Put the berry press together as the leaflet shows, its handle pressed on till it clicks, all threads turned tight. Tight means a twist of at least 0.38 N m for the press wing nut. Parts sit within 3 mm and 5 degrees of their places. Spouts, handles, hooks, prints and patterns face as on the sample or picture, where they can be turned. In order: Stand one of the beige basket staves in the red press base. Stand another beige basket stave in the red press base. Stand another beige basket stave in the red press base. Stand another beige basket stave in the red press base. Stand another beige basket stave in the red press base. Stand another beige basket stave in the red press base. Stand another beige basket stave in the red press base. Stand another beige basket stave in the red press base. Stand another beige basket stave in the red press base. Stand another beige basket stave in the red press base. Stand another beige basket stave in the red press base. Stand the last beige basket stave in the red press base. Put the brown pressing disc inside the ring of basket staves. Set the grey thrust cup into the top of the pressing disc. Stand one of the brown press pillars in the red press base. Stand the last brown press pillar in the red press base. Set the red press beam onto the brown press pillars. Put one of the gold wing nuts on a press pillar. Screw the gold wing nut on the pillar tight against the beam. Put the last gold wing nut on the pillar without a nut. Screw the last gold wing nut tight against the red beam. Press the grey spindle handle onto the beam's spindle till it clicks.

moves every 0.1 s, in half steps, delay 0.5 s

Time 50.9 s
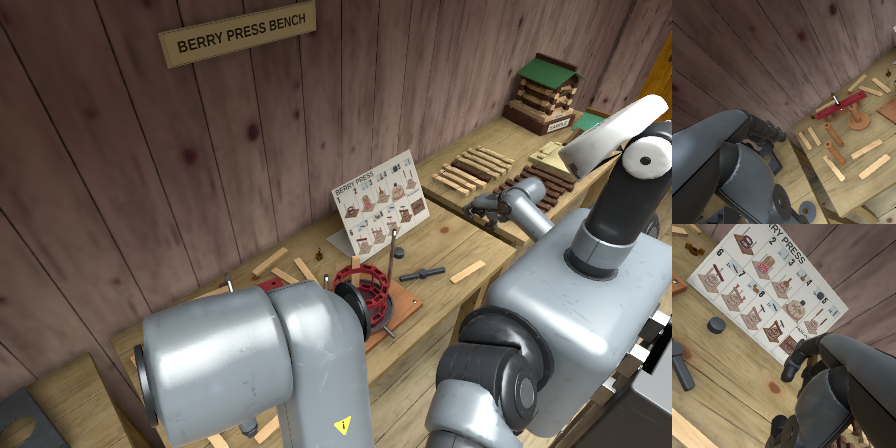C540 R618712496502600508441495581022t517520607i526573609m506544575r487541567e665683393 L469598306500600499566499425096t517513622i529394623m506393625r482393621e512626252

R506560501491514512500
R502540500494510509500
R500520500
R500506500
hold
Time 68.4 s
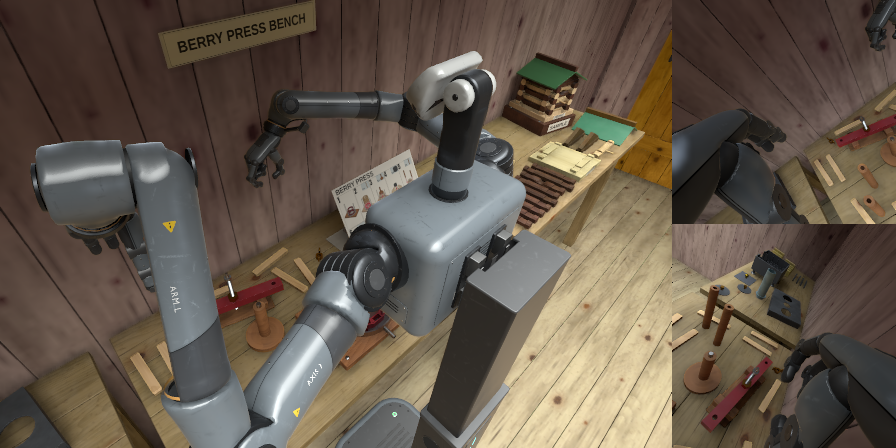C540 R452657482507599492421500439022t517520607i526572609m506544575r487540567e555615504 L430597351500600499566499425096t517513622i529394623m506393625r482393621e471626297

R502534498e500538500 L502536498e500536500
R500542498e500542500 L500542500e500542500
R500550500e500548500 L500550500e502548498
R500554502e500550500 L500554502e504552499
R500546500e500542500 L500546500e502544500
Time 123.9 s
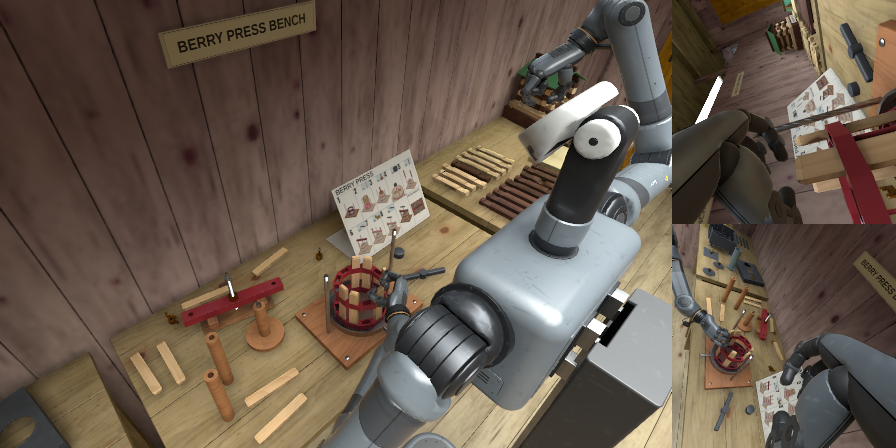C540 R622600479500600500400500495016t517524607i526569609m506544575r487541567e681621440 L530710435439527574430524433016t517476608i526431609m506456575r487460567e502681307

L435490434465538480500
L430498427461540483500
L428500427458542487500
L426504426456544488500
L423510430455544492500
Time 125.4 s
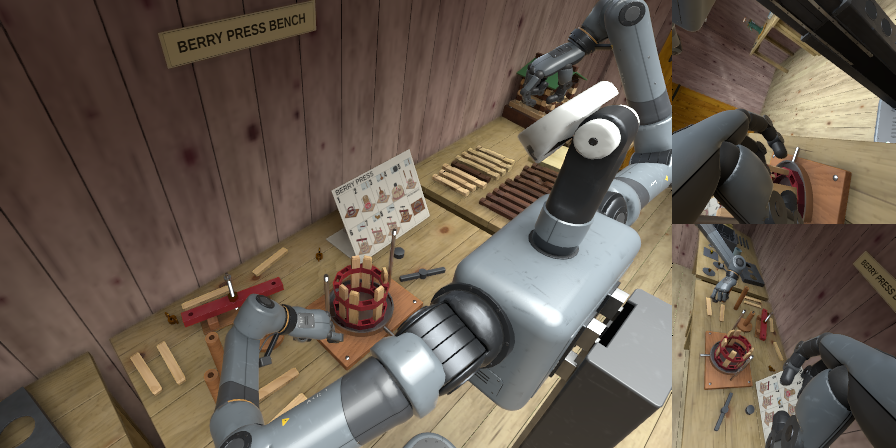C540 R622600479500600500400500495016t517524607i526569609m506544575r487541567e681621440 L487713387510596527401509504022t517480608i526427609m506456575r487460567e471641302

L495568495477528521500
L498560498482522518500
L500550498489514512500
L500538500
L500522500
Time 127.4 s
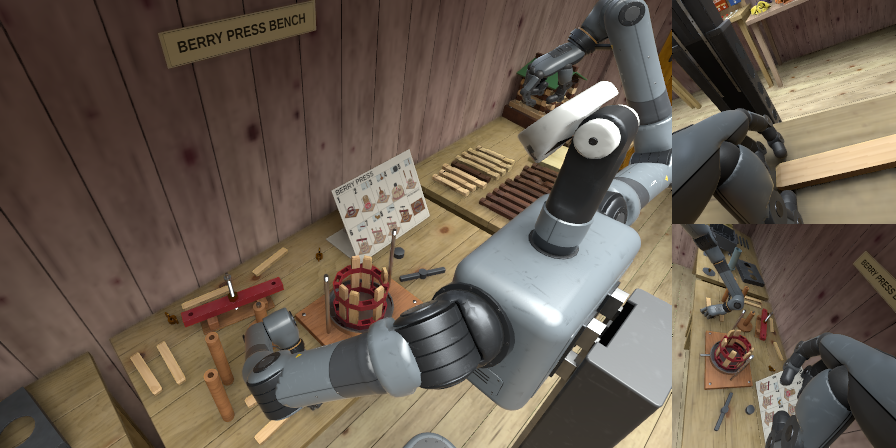C540 R622600479500600500400500495016t517524607i526569609m506544575r487541567e681621440 L477761376484597480414496551022t517480608i526427609m506456575r487460567e476661337

Li499505500
Lt500499500i499505500
Lt500498500i499505500
Lt500501499i500501499
Lt501495498i500505497m500500499r500499498
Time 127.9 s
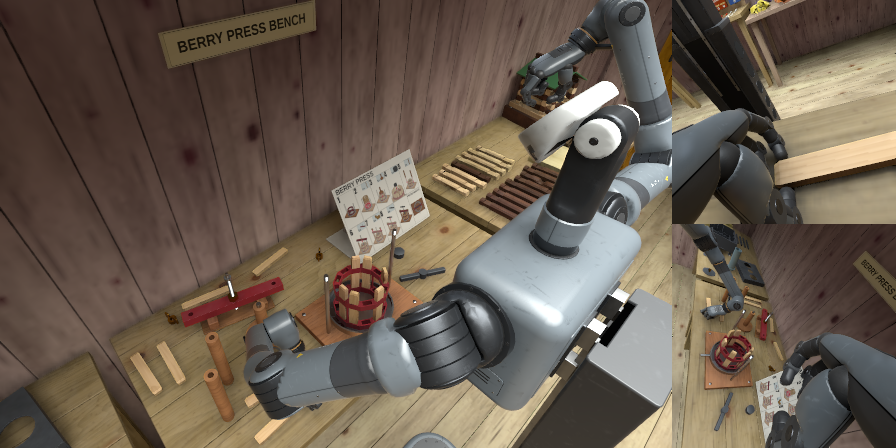C540 R622600479500600500400500495016t517524607i526569609m506544575r487541567e681621440 L477761376484597480414496551015t517475608i526432609m506456575r487460567e476661337

Lt501489496i499510494m500500497r500500497
Lt502485495i499513493r500500497
Lt502487495m500500497r500500497
Lt502485495i499515493m500500497r500500497
Lt502485494m500500497r500500497
Lm500500497r500500497
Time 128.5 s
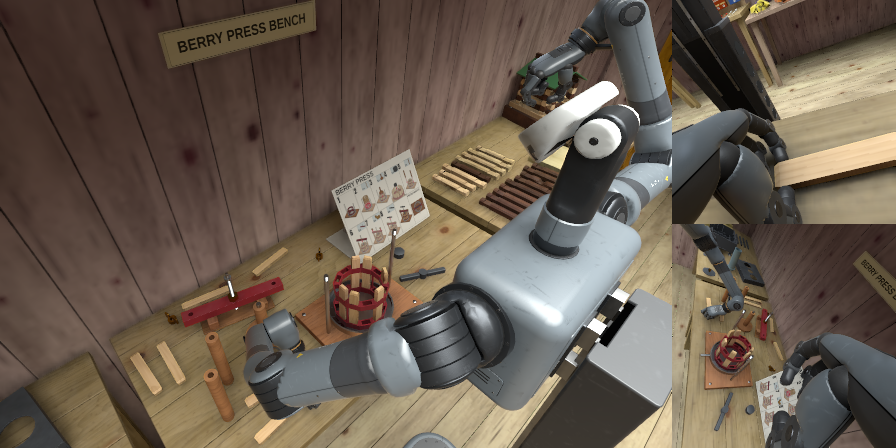C540 R622600479500600500400500495016t517524607i526569609m506544575r487541567e681621440 L477761376483597480414496551011t517474607i525437608m506456574r487460566e476661337

hold
L500488500i499515491m500500497r500499497
L500468500
L498448500505496497500m500500497
L498432498513490488500m500499498r500499499
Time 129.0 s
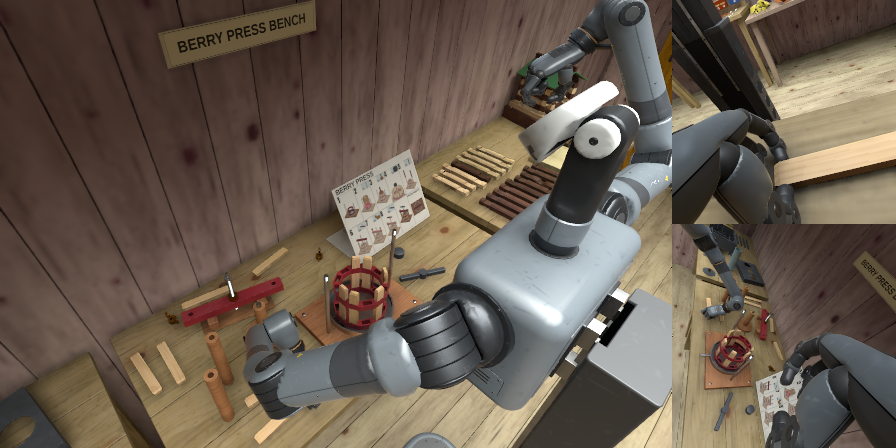C540 R622600479500600500400500495016t517524607i526569609m506544575r487541567e681621440 L477761376484597480414496551010t517473608i525437609m506456569r487460561e476661337

L500418498521482480500
L502406500528478475500
L505396507532474474500
L512388513536472475500
L520386521538470476500
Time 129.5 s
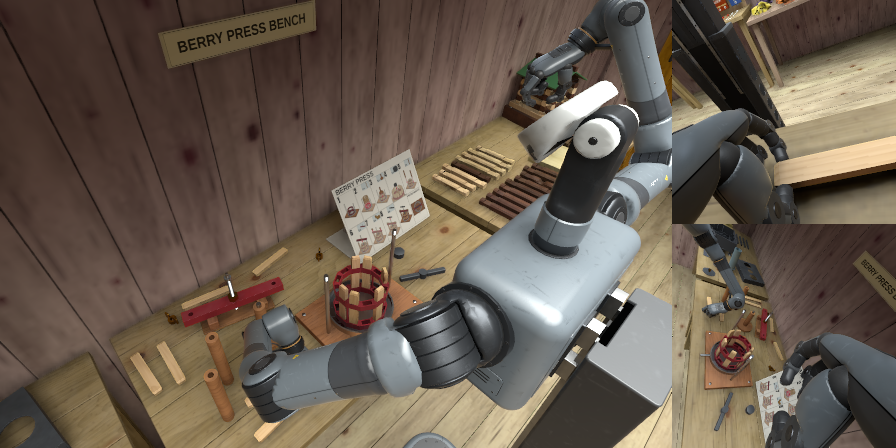C540 R622600479500600500400500495016t517524607i526569609m506544575r487541567e681621440 L477753377486597483413496549010t516473608i525437609m506456565r487459557e472656330

L526386530540470476500
L535392538544470479500
L541400546545470481500
L548408554547470484500
L554416561546470486500
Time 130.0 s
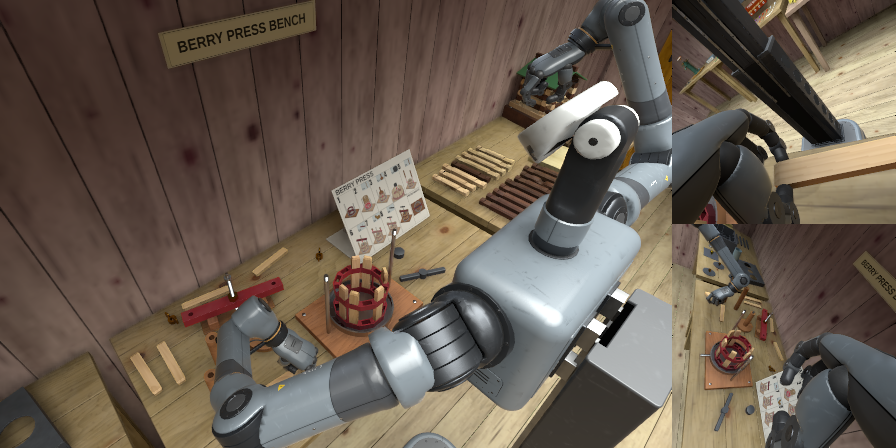C540 R622600479500600500400500495016t517524607i526569609m506544575r487541567e681621440 L480726379508599511404504528010t516473608i525437609m506455564r487458557e470643307

L559426568547470490500
L564432574549470492500e534536467
L569440577548470494500
L571450579548470496500
L567458578545472500500
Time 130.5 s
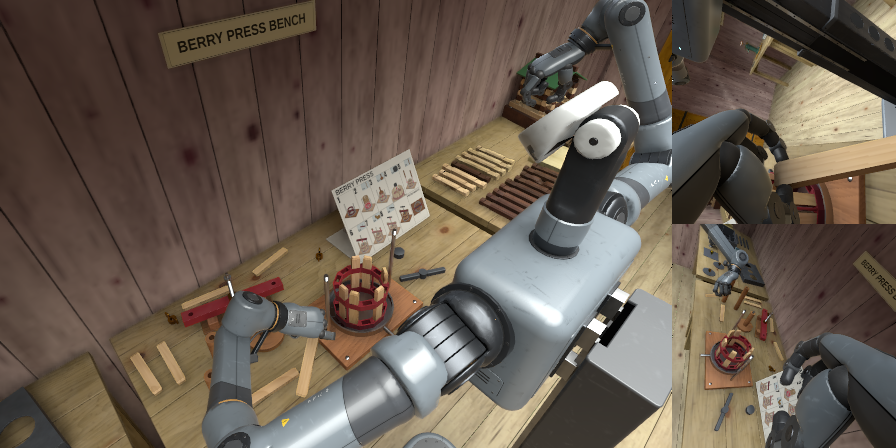C540 R622600479500600500400500495016t517524607i526569609m506544575r487541567e681621440 L491698393515584552401515505010t516473608i525437609m506455564r487458557e475635291

L562468573540474503500
L557480568534476503500
L555488567530480503500
L544508553520488502500
L526538530
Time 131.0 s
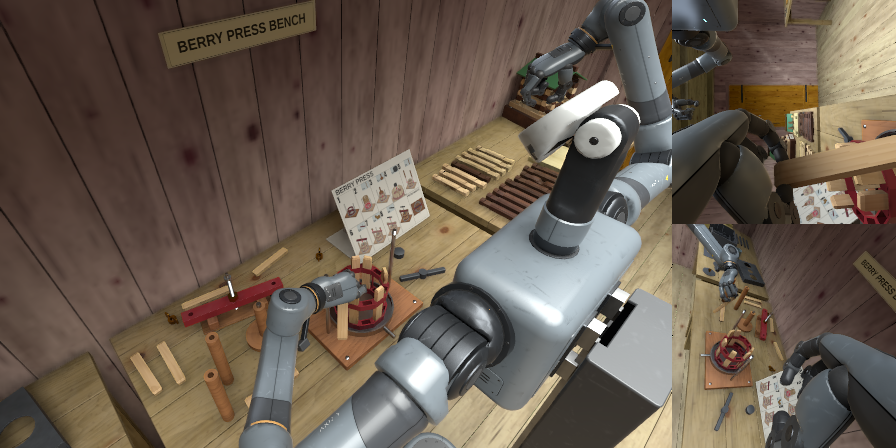C540 R622600479500600500400500495016t517524607i526569609m506544575r487541567e681621440 L509680414500554584403522486010t516473608i525437609m506455564r487458557e484650287

L512552513
L503546503502500500500
L500530500
hold
L500502500
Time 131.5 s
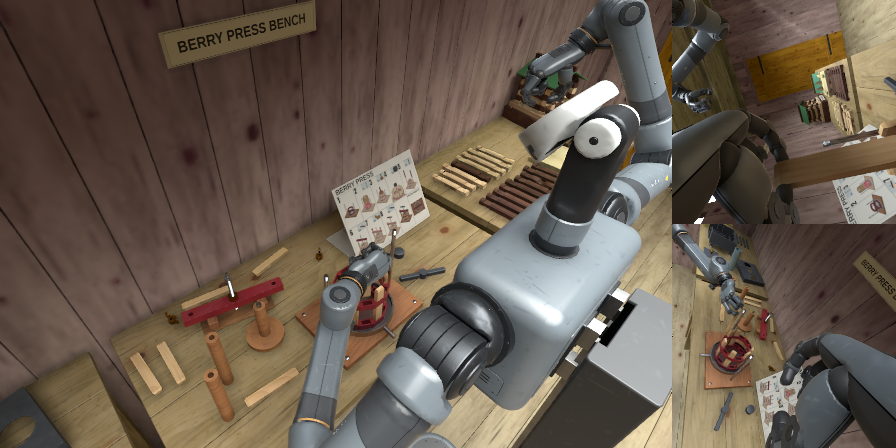C540 R622600479500600500400500495016t517524607i526569609m506544575r487541567e681621440 L521677431484531594406524476010t516472608i525437609m506455564r487458557e493668296

Lt504486495i499516491m500500499r500499499
hold
L500502500
L498506500
L498510500
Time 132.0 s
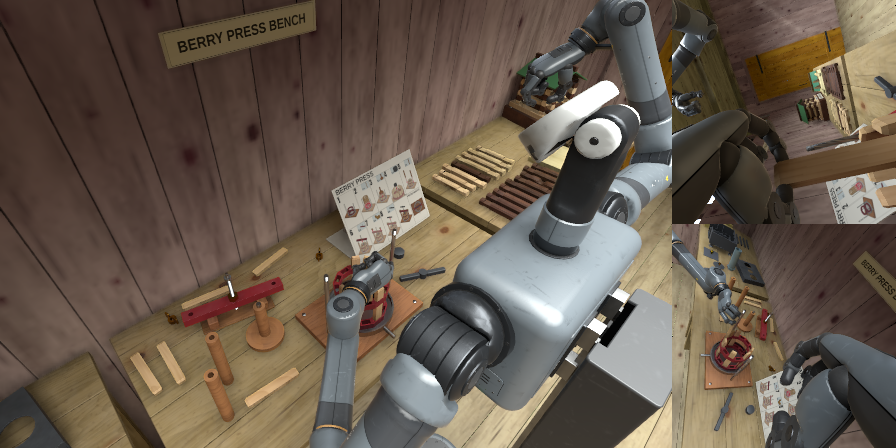C540 R622600479500600500400500495016t517524607i526569609m506544575r487541567e681621440 L522686431484530594406524476010t516472608i525437609m506455564r487458557e499673295

L500510500
L500510500
L500510500
L500512500
L500498500
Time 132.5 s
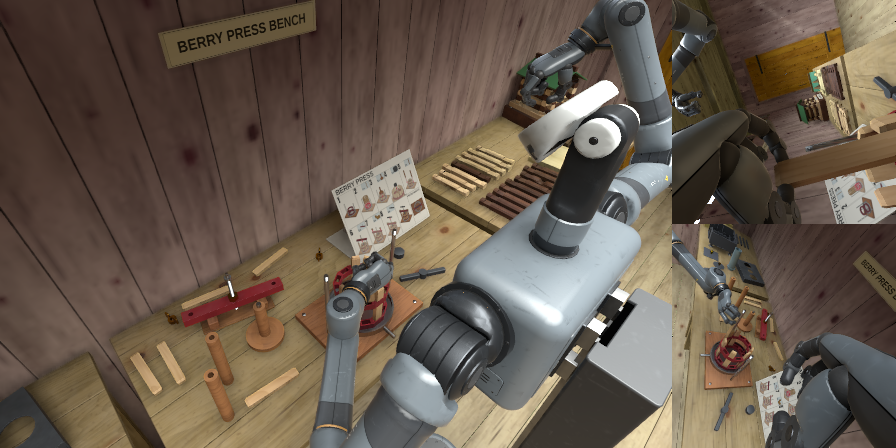C540 R622600479500600500400500495016t517524607i526569609m506544575r487541567e681621440 L522687432484530594406524476010t517473608i525437609m506455563r486457556e499673295

hold
hold
L500500500
hold
hold
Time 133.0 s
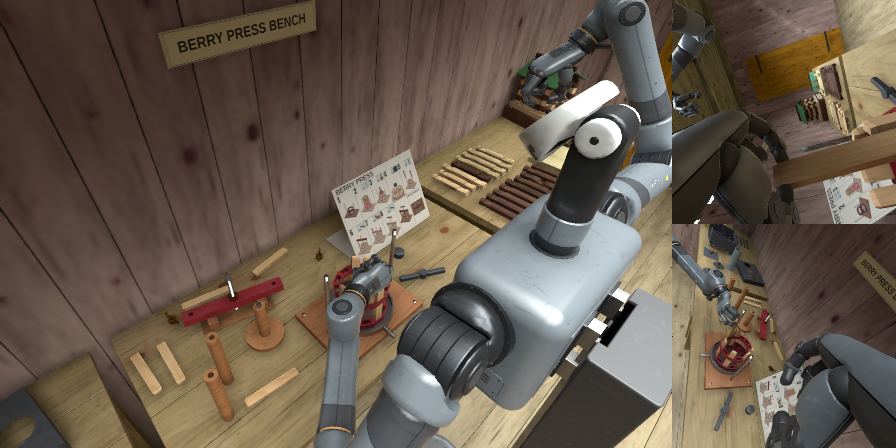C540 R622600479500600500400500495016t517524607i526569609m506544575r487541567e681621440 L522688432484530594406524476010t516473608i525437609m506455563r486457556e500674295

L500494498
L500488498
hold
hold
hold
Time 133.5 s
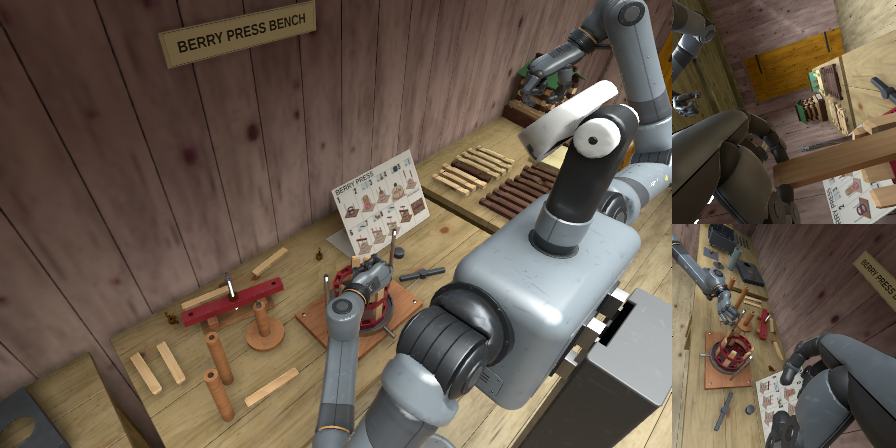C540 R622600479500600500400500495016t517524607i526569609m506544575r487541567e681621440 L522688432484530594406524476010t517473608i525437609m506455563r486457556e500674295

hold
L497500497
L493502496
L491504496
L488504497
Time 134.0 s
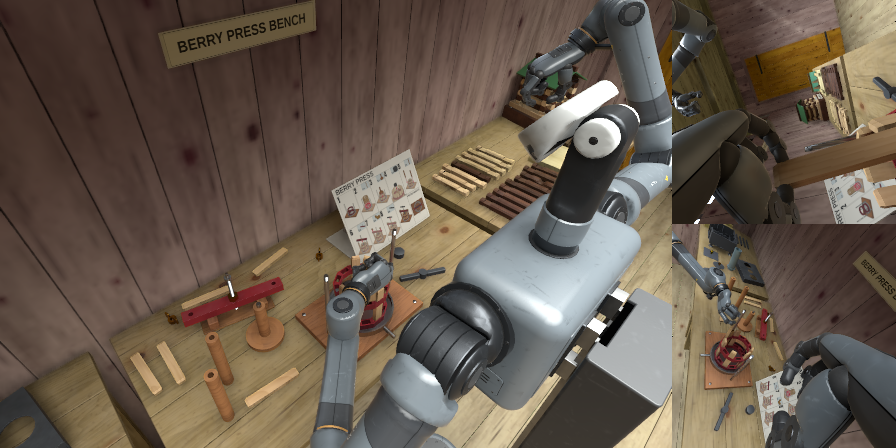C540 R622600479500600500400500495016t517524607i526569609m506544575r487541567e681621440 L522686431484530594406524476010t517473608i525437609m506455563r486457556e499673295

L488504497
L494506499
L498510498
L500512498
L500510500
L500510500
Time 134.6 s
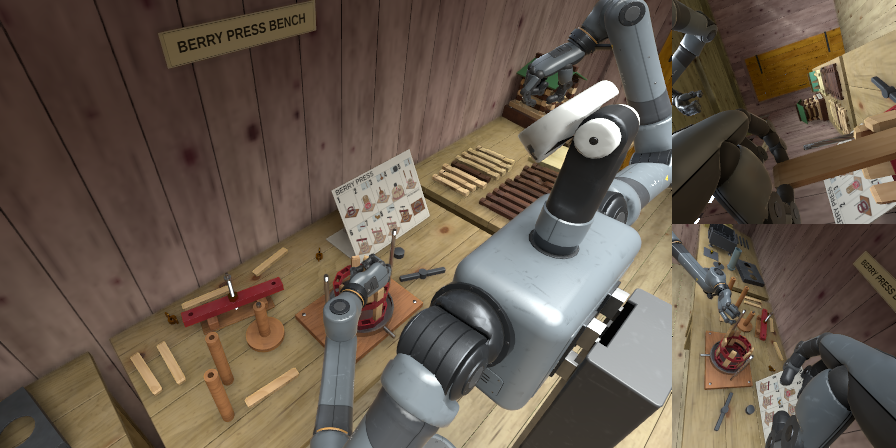C540 R622600479500600500400500495016t517524607i526569609m506544575r487541567e681621440 L520687431484530594406524476010t517473608i525437609m506455563r486457556e500673294

hold
hold
L502500500
L508506502499502506500
L511514505498506510500
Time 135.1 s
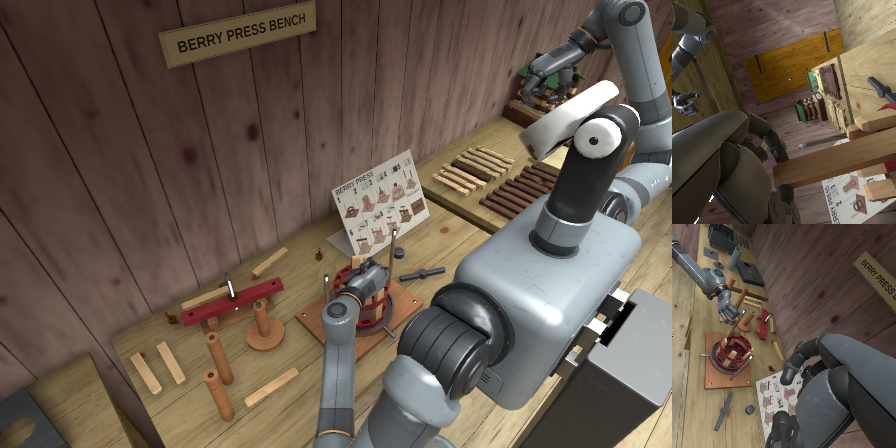C540 R622600479500600500400500495016t517524607i526569609m506544575r487541567e681621440 L520690430484530594406524476010t517473608i525437609m506455563r486457556e502674294

L511522505498506510500
L510530502498504508500
L506540501
L502546498
L500550498
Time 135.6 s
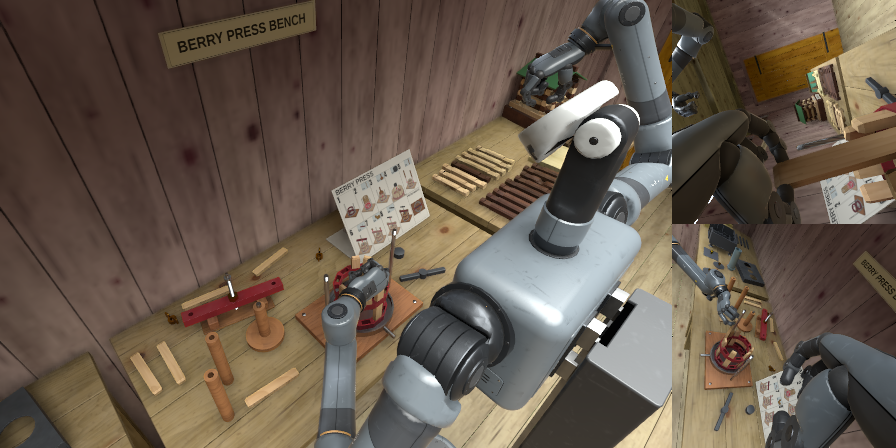C540 R622600479500600500400500495016t517524607i526569609m506544575r487541567e681621440 L521691431484530594405521477010t517473608i525437609m506455563r486457556e501674295

L500548500
L498544500
L498538500
L500526500
L500518500
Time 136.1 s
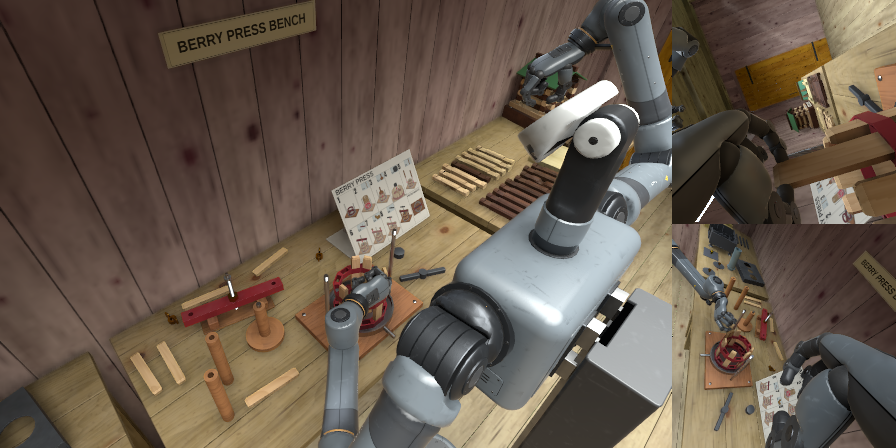C540 R622600479500600500400500495016t517524607i526569609m506544575r487541567e681621440 L522701431485530594404517480010t517473608i525437609m506455563r486457556e506678297

L500510500498500500500
hold
hold
Lt503489496i499512494
Lt501496499i500504498
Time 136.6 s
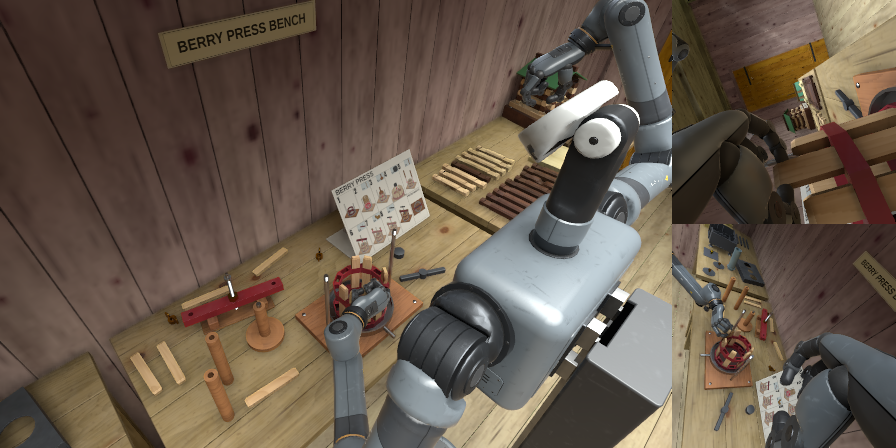C540 R622600479500600500400500495016t517524607i526569609m506544575r487541567e681621440 L522711431485530594404517480010t517473608i525437609m506455563r486457556e511681298

Lt500501500i500499500
Lt500502500i500499500
Lt500502500i500499500
Lt500503500i500498500
Lt500504500i500496500
hold
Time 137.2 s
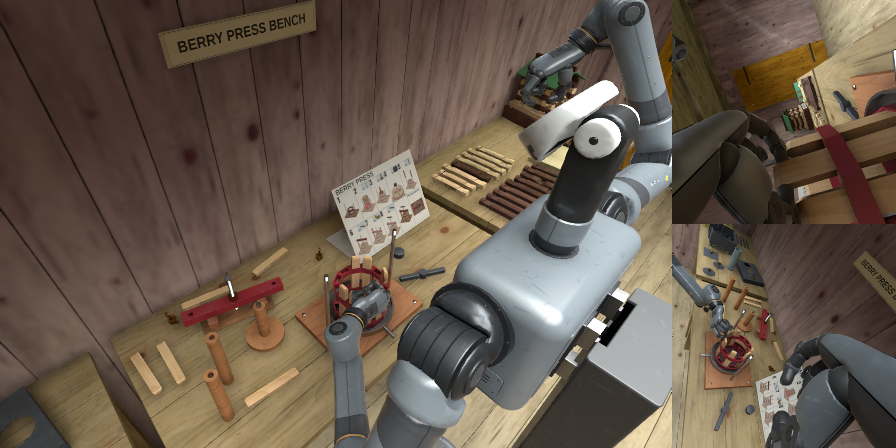C540 R622600479500600500400500495016t517524607i526569609m506544575r487541567e681621440 L522712431485531594404517479011t517473608i525437609m506455563r486457556e511681298

hold
hold
hold
Li500501500
Lt501500500
